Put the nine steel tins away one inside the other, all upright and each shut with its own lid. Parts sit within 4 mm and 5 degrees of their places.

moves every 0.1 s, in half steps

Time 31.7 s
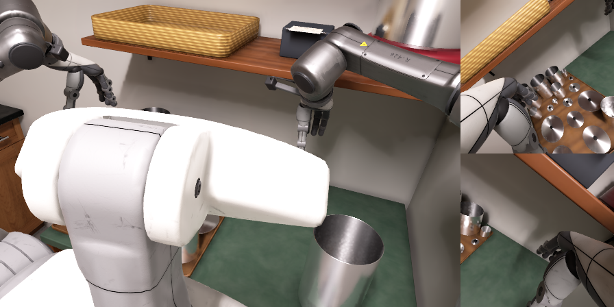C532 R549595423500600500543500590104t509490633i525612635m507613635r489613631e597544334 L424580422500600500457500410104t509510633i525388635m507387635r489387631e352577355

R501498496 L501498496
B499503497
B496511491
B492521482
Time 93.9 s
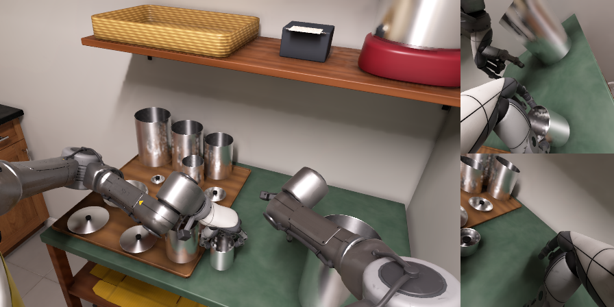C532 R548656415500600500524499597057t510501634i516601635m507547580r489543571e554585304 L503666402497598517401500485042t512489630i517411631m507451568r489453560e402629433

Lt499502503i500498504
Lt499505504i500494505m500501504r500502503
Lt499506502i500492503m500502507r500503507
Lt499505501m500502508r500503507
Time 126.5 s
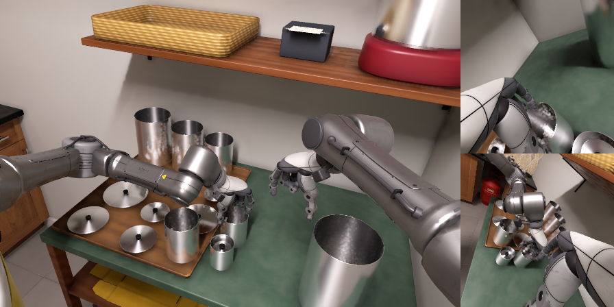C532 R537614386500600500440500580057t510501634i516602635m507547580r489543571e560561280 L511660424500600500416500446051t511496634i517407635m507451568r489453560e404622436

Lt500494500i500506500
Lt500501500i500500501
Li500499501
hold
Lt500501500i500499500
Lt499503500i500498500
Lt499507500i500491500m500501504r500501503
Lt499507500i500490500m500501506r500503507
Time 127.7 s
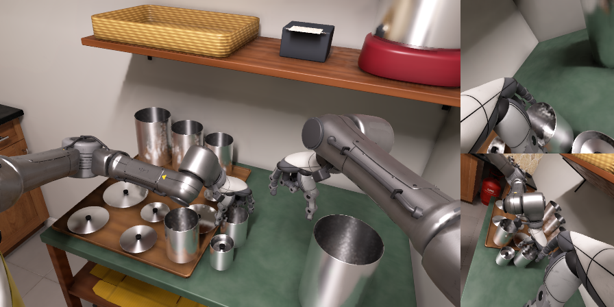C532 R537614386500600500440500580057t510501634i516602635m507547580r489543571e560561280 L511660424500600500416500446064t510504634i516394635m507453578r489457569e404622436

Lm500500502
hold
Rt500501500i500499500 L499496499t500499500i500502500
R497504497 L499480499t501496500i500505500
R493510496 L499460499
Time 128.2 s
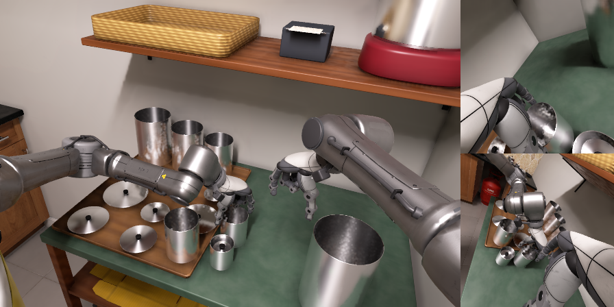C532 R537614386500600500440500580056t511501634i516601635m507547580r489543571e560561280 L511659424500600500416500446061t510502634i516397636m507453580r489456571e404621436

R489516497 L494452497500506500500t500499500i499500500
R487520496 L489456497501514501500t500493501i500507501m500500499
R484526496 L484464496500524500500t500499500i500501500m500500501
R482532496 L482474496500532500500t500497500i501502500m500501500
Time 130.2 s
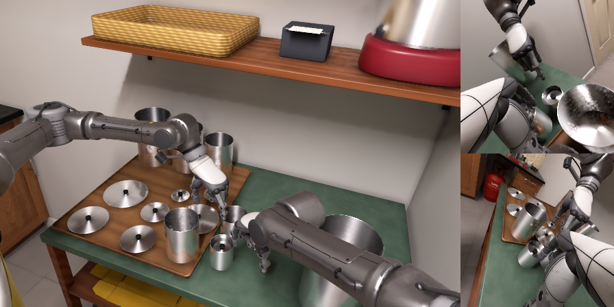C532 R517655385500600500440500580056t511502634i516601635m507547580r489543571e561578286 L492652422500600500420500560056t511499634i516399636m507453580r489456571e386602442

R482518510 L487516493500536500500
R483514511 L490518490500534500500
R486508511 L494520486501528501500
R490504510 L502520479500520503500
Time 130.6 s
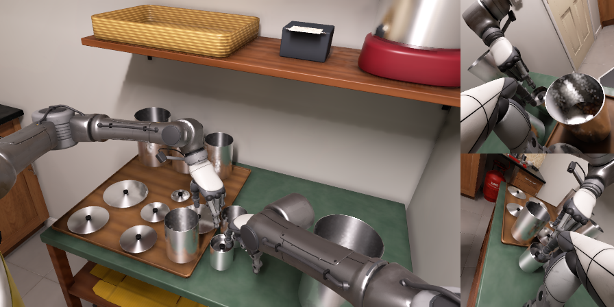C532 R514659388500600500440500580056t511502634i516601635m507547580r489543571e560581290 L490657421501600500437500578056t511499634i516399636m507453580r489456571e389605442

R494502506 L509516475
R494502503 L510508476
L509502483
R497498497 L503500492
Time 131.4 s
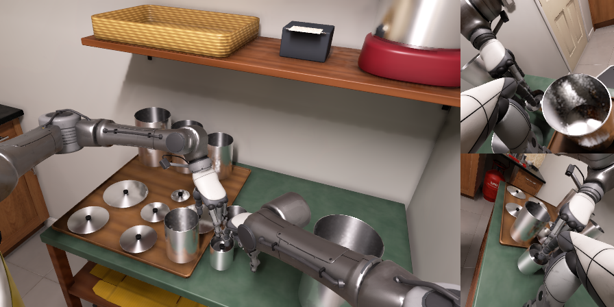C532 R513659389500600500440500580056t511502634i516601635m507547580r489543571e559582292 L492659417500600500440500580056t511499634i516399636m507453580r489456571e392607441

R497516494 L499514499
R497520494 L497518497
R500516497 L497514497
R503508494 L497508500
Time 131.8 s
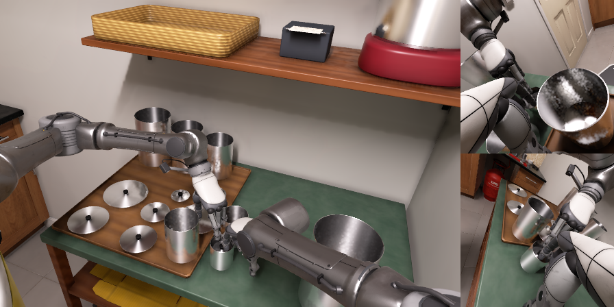C532 R512663389500600500440500580056t511502634i516601635m507547580r489543571e559585292 L492663417500600500440500580056t511499634i516399636m507453580r489456571e392609441

R504502490 L496500504
R504498487 L494498506
R506498489i500498501 L493498504i500502500
L494498503i500505500
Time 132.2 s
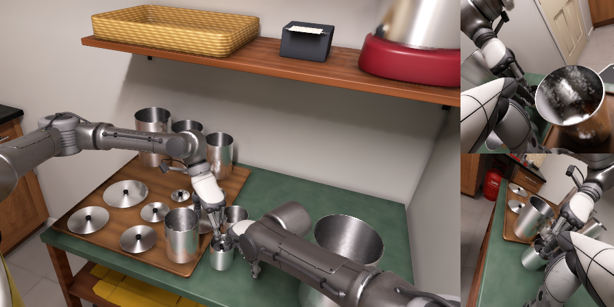C532 R514663387500600500440500580058t511502634i516605634m507547580r489543571e560585290 L491663418500600500440500580058t511499634i516395635m507453580r489456571e391609441

Ri500494501
Ri500492501 Li500508500
Ri500490502 Li500509501
Ri500490502 Li500510501
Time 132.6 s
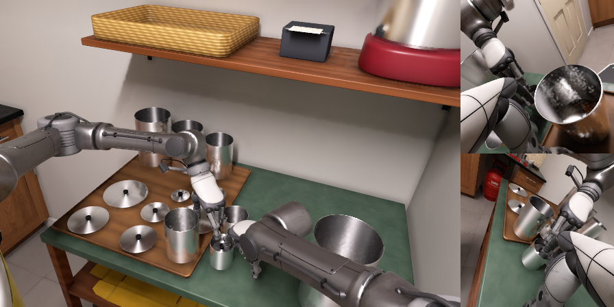C532 R514663387500600500440500580059t511502634i516606634m507547580r489543571e560585290 L491664419500600500440500580058t511499634i516394634m507453580r489456571e391609441

R500496494i500488502 L499494499i500511502
R500488494i500488502 L499486499i500512502
R500476494i500487502 L497474500i500513502
R500458494i501486501 L497456500
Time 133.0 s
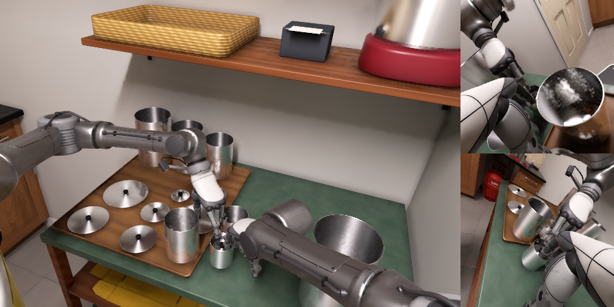C532 R513661387500600500440500580058t511502634i516605635m507547580r489543571e560584290 L491661418500600500440500580058t511499634i516395634m507453580r489456571e391608441

R500442494e500460497 L497440500i501514502e504466507
R501428496i501485501e500452494 L497428500
R503422497e497450497 L499422501i501516502
R506424503500498500500i500485502 L500424508
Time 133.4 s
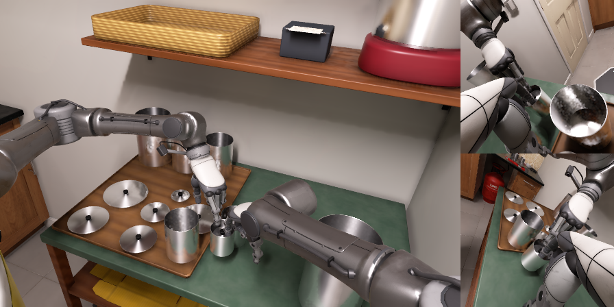C532 R513648387500600500440500580057t511502634i516604635m507547580r489543571e560574289 L491648418500600500440500580058t511499634i516396635m507453580r489456571e391600443

R510432513500496500500i500484502 L501430516500496500500i500516502
R525452537499484499500 L503450528500484500500i500517501
R536474560499472499500i501483501 L501474538500470500500
R542490574500464500500 L501490547500464500500i501517501
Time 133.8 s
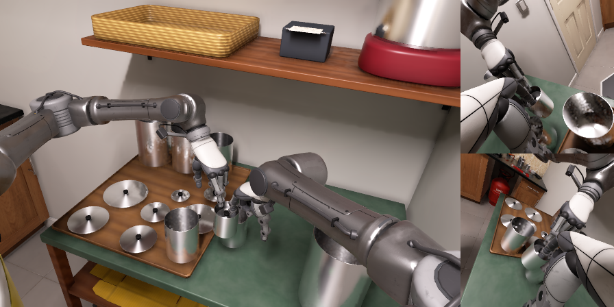C532 R518638395500600500432500573057t511502634i516603635m507547580r489543571e558572295 L492638423500600500432500573057t511499634i516398635m507453580r489456571e390595443

R542496577500462500500i501482501 L503496548500462500500i501517501
R539498568500466500500 L503496542501466501500
R534498557499472499500i500482501 L503496534501470501500
R527496541500480497500i500481501 L501496521501478499500
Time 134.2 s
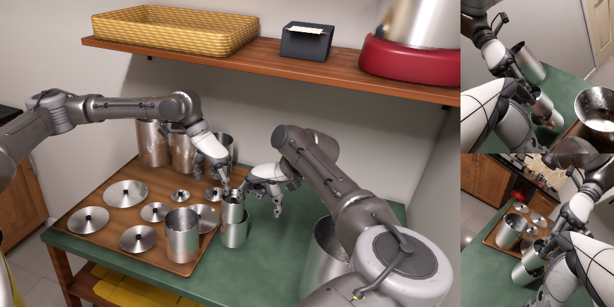C532 R525638411499600500416499555057t511502634i516603635m507547580r489543571e549581312 L494638432500600500417500555057t511499634i516398635m507453580r489456571e387594443

R518496524501486499500 L498496516501484499500i501518501
R511498509501492499500i501481501
hold
Ri501481501
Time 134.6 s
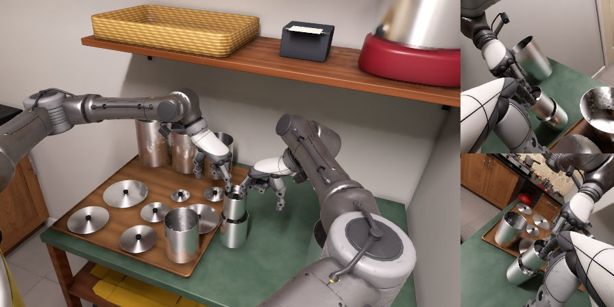C532 R526638415499600500412499548057t511502634i516602635m507547580r489543571e545582318 L494637434500600500413500549057t511499634i516398635m507453580r489456571e386594443

Ri501480501 Li501519501
hold
R507504493e496498507 L497504500
R511512492i502480501 L500514500e506504500
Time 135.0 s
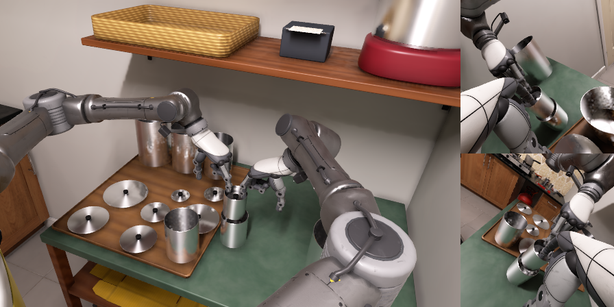C532 R526638415499600500412499548056t511502634i516601635m507547580r489543571e545582319 L494638433500600500413500549056t511499634i516399635m507453580r489456571e386594443

R514526492 L500528500
R510540493i501480501 L497540500i501519501
R507550493 L494550500i501520501
R506548494i501479501 L493550501
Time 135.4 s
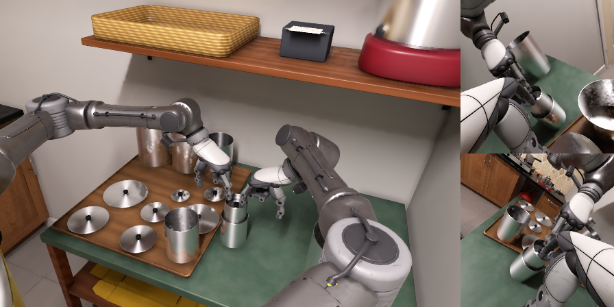C532 R527646415499600500413499548056t511502634i516602635m507547580r489543571e544586319 L495646433500600500413500549056t511499634i516398635m507453580r489456571e387597443

R506548494 L493548501
R506550494 L493548501
R507548493 L493546501
R507542493 L493544501i501520501
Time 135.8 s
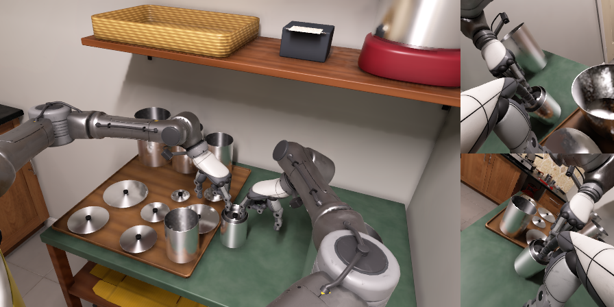C532 R527656415499600500413499548056t511502634i517601635m507547580r489543571e543592320 L495656433500600500413500549056t511499634i516399635m507453580r489456571e386603442

R507532493 L493534501
R507522493 L493522501i501521501
R507514493e493504507 L493514501
R507510493 L493510501
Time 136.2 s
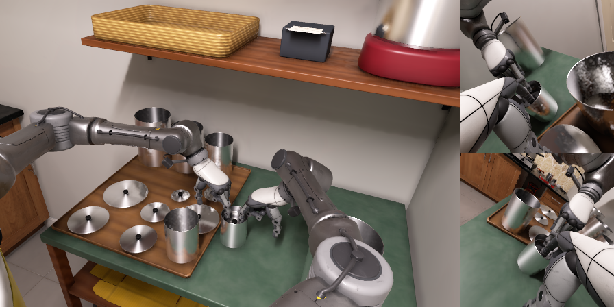C532 R527662415499600500413499548056t511502634i517601635m507547580r489543571e543595320 L495661434500600500413500549056t511499634i517399635m507453580r489456571e386605442

R506504494i500479500 L491506503i500521501
hold
Ri500478500
R510500493
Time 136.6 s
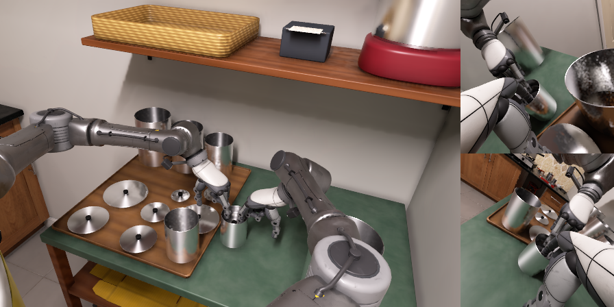C532 R526662415499600500413499548056t511502634i516601635m507547580r489543571e542595320 L494662434501600500413500549056t511499634i516399636m507453580r489456571e386606441

hold
R507500493t500497500i502482501 L497500500t499504500i501518502
R504500496t499496500i501484502 L499500499i501516502
R500500497i501485502 L501500496
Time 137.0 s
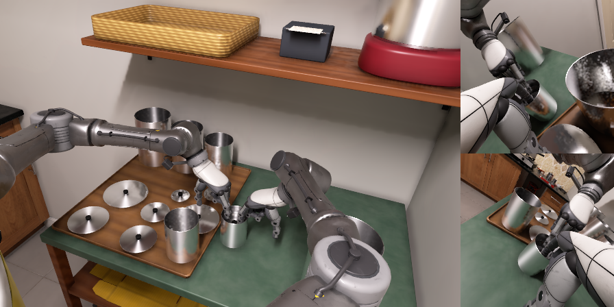C532 R526662415499600500413499548058t510499634i516600635m507547580r489543571e542595321 L495662434501600500413500549059t510502634i516400636m507453580r489456571e387606441

R499500499i501486502 L504500496i501514501
R499500499i501488502 L503500497i501511501
Ri501491501 Li501508501
Ri501493501 Li501506501
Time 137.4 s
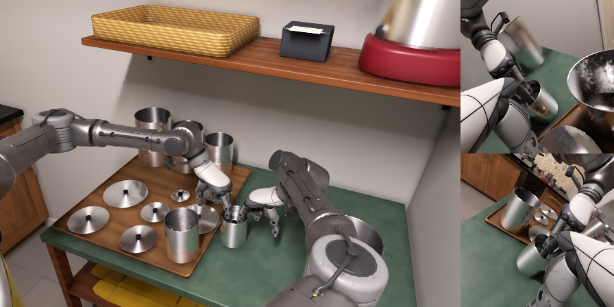C532 R525662416499600500413499549058t510498634i517596637m507547580r489543571e542595321 L496662433501600500413500549058t510503634i517403637m507453580r489456571e388606441

Ri501495500 Li500505500
Ri501497500 Li500503500
Ri500498500 Li500502500
Ri500499500 Li500501500
Ri499500500 Li500499500
Ri500501500 Li500499500
Ri500501500 Li500498500
Ri500502500 Li500498500
R499492496 L501492496i500497499
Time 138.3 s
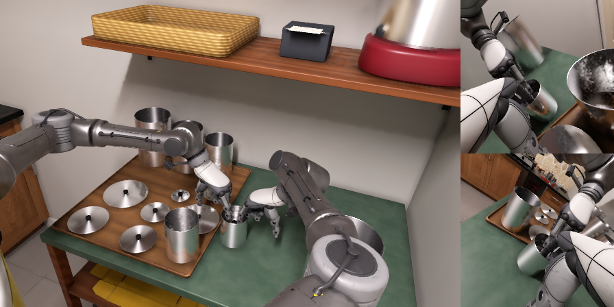C532 R526663416500600500413500549060t510498634i517601636m507547580r489543571e542595321 L495663433500600500413500549060t510503634i516399636m507453580r489456571e387606441

R499482496i500503499 L500482494i500497499
R499466496i500503499 L499466496i500497499
R499452496 L500452497
R499450496 L500450497
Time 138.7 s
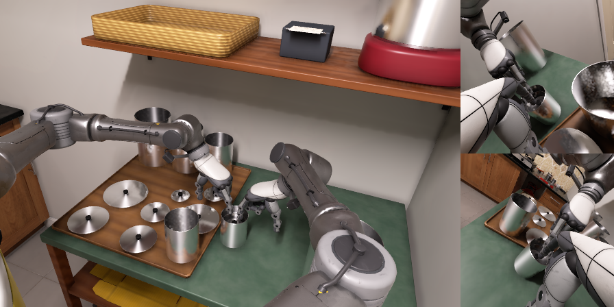C532 R526655416500600500413500549062t510497634i517604635m507547580r489543571e543592320 L496655433500600501413500549062t510503634i516395635m507453580r489456571e387603442

R499460496 L499460496
R499474496 L500474497
L500488497
R500496497 L500496497
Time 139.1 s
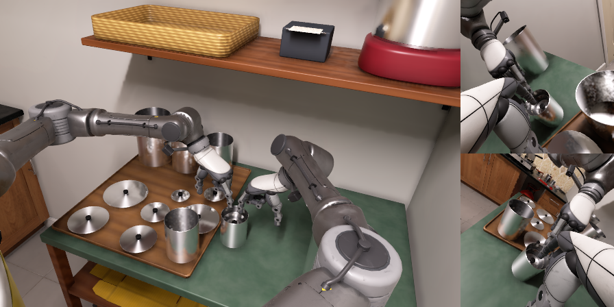C532 R526651416500600500413500549062t510497634i517604635m507547580r489543571e543589320 L495651433500600501413500549062t510503634i516395635m507453580r489456571e387601442

hold
hold
R514496492 L494498503500496500500t501496500i500504500
R534496486e499496501 L489496508500492500500t501492500i500508500
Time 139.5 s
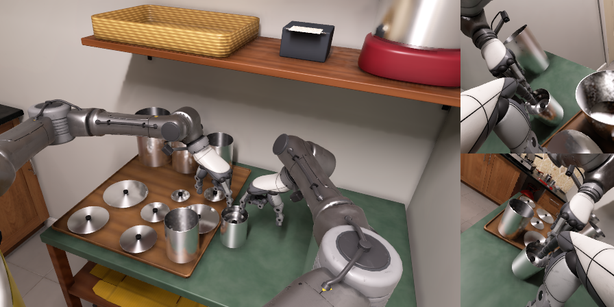C532 R528651415500600500413500549062t510498634i517604635m507547580r489543571e544589320 L495651434500600500412500547058t510500634i516398635m507453580r489456571e387601442

R555496479 L483496517500486500500t502490499i500510499
R571494475 L476496524500482500500t502490495i500510495
R568496475 L472498531500478500500t503490492i500510492
R560494478 L467500535500476500500t503490490i500510490
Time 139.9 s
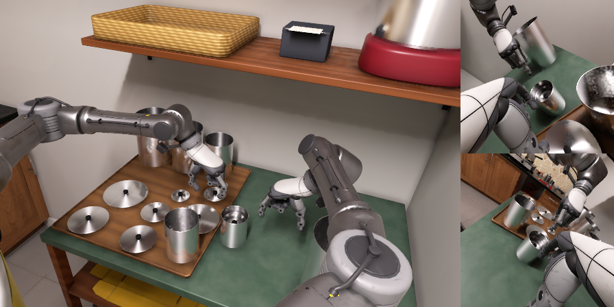C532 R542650411500600500413499549062t510498634i517604635m507547580r489543571e545589317 L490651440500600500406500535036t513486627i517413628m507453580r489456571e381599442

R543496483 L466504537500474500500t502490493i500509493
R527496487 L464506538500472500500t502490497i501509497
R513498493 L466512537500472500500i501510499
L466514537503474500500i501505500e473494496
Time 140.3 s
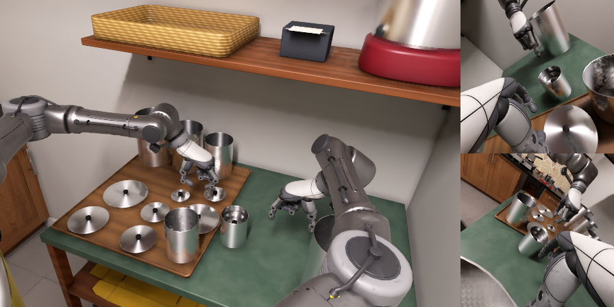C532 R547650410500600500413500549062t510498634i517604635m507547580r489543571e545589317 L483653448500600499401500516020t515475622i517426623m507453580r489456571e372598441

R499498496 L467518535503474500500t500497500i500505500
L469520534500472500500t500497500
L469522534500472500500t501496500
L470524532501474499500t500498499i500502499
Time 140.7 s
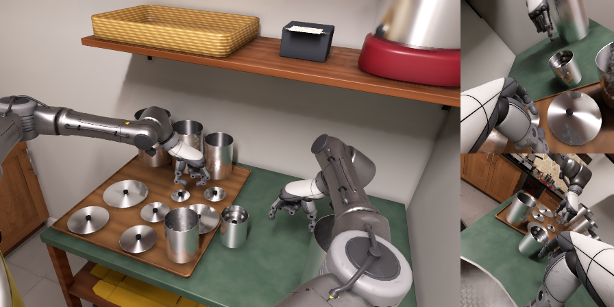C532 R547650409500600500413500549062t510498634i517604635m507547580r489543571e545590317 L476658456500600500400500496014t516471622i518429624m507453580r489456571e366597440

L472528531503474500500t500493498i501508498m500500498r500500498
L472530531501472501500t500499500i500501500m499500500r500501500
L473530530501472501500t500495499i500503499m500500499r500500499
L473530527500474500500t500501501i500496501m500500501r500500501
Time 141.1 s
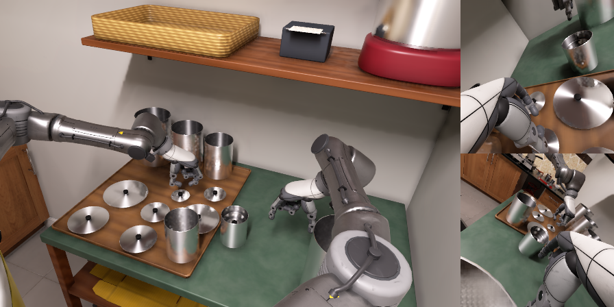C532 R547650410500600500413500549062t510498634i517604635m507547580r489543571e545590317 L471664463500600500403499477008t517467621i518432622m507453579r489457570e361600438

L477528522501478499500i500497501
L480524520501480499500
L484520515501482501500
L487516513501486501500
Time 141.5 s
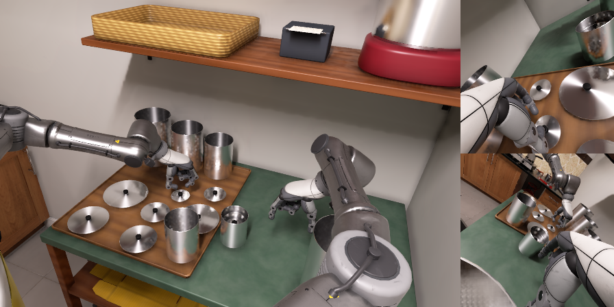C532 R547650410500600500413500549062t510498634i517604635m507547580r489543571e545590317 L467670468500600500407499463011t516469622i518429624m507453580r489457571e359603436

L490510507500490500500
L493506504501494499500
hold
hold
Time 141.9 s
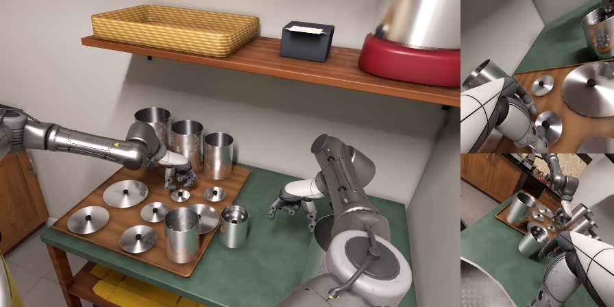C532 R547650410500600500413500549062t510498634i517604635m507547580r489543571e545590317 L466671469500600500408500460011t516469622i518429624m507453580r489457571e358605436

hold
hold
L500512497
L500524497
L500526497
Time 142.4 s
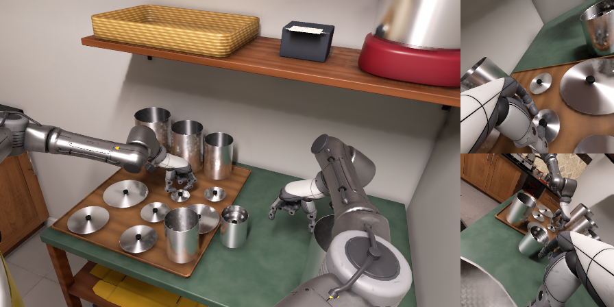C532 R547650409500600500413500549062t510498634i517604635m507547580r489543571e545590317 L466675469500600500408500460011t516469622i518429624m507453580r489457571e358606436

L500518497
L499508496
hold
L500498497
hold
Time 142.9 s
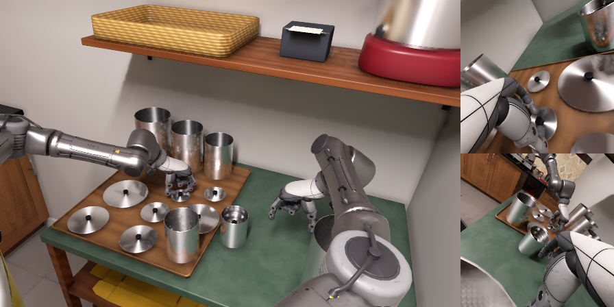C532 R547650409500600500413500549062t510498634i517604635m507547580r489543571e545590317 L466677469500600500408500460011t516469622i518429624m507453580r489457571e358608435

Lt500498500i499502500
Lt501495500i500505500
hold
Lt501495500i501505500
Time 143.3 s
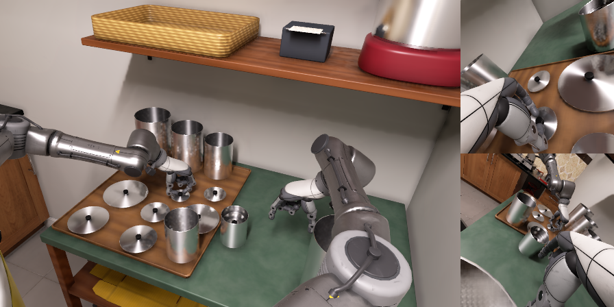C532 R547650410500600500413500549062t510498634i517604635m507547580r489543571e545590317 L466677469500600500408500460005t517464622i518433624m507453580r489457571e358608435

Lt501495500i501505500
Lt501495500i501505500
Lt500498499i500502499
Lt500495498i500505497m500500498r500500498
Lt500495498m500500497r500500497
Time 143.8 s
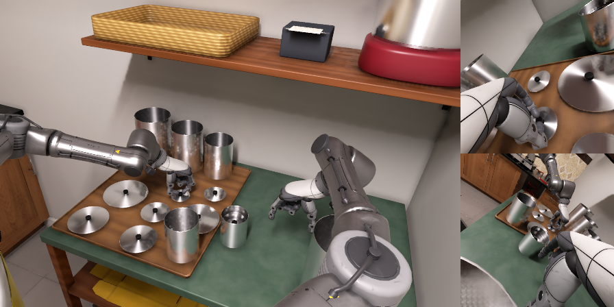C532 R547650409500600500413500549062t510498634i517604635m507547580r489543571e545590317 L466677469500600500408500460001t518462622i519436623m507453579r489457570e358608435

Lt501494498i501506498m500500497r500500497
Li501504499m500500497r500499497
hold
hold
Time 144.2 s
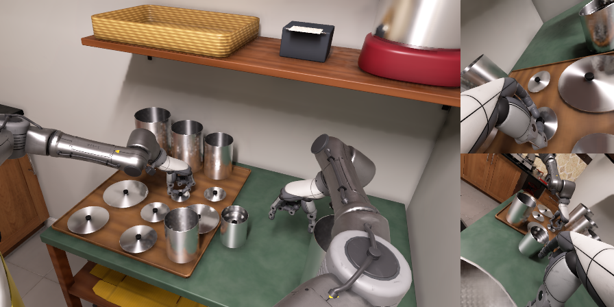C532 R547650409500600500413500549062t510498634i517604635m507547580r489543571e545590317 L466677469500600500408500460000t518462622i519437623m507453575r489456567e358608435

L501480496
L506462492
L521446476500498500500
L540442455499494501500t501494498i501506497m500499498r500500498
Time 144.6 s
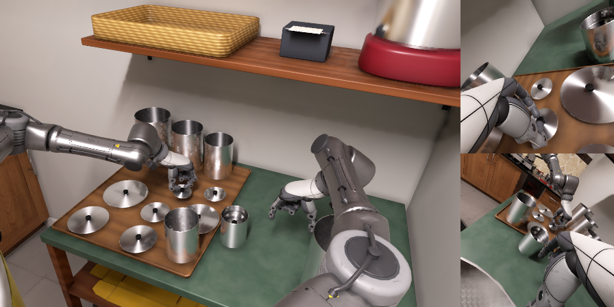C532 R547650410500600500413500549062t510498634i517604635m507547580r489543571e545590317 L469669466500600500409500459000t518461622i519436624m507453575r489456566e359606436

L557436441499494501500i501507497m500500497r500500497
L567434434500494500500t500493497i501508496m500500497e555502516
L573440428500492500500t500492497i501509496m500500497r500499497e566508516
L574448427500492500500t501491497m500500497
